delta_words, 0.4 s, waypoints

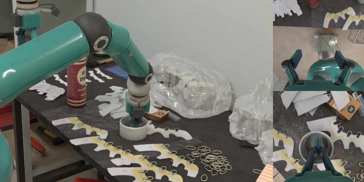R 32 690 1280, -2 93 36, 100 -2 9, 0. L -306 478 1328, 0 100 0, 61 0 -79, 96. Camera 718, 2 41 91, 100 -5 0

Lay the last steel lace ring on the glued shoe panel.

R left 4 down 1 away 9 tipaway 1 L right 0
